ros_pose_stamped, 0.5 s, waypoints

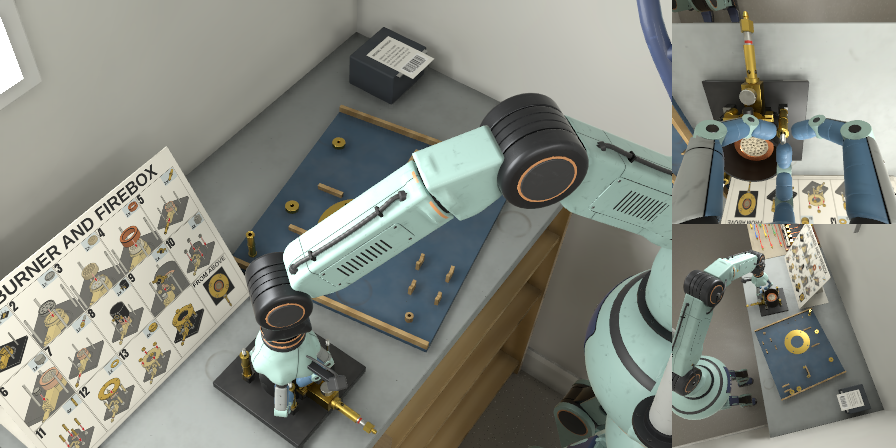R 378 467 90, -1 -1 -100, 50 87 -1, 19, tips 0 -18 132, 15 9 133, -15 9 133. Base. Camera -48 901 1229, 39 -49 -78, -79 -61 0
pose: {position: {x: 0.3785, y: 0.4669, z: 0.0901}, orientation: {x: -0.258, y: -0.966, z: 0.006, w: 0.003}}
gripper: {position: 0.0195}
thumb: {thumb_x: 0.0000, thumb_y: -0.0180, thumb_z: 0.1322}
index: {index_x: 0.0151, index_y: 0.0090, index_z: 0.1326}
middle: {middle_x: -0.0152, middle_y: 0.0090, middle_z: 0.1325}
base: {forward: 0.0000, left: 0.0000, turn_left: 0.000}

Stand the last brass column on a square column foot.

pose: {position: {x: 0.3904, y: 0.4578, z: 0.1296}, orientation: {x: -0.258, y: -0.966, z: 0.006, w: 0.003}}
gripper: {position: 0.0244}
thumb: {thumb_x: 0.0000, thumb_y: -0.0200, thumb_z: 0.1332}
index: {index_x: 0.0173, index_y: 0.0100, index_z: 0.1328}
middle: {middle_x: -0.0182, middle_y: 0.0102, middle_z: 0.1327}
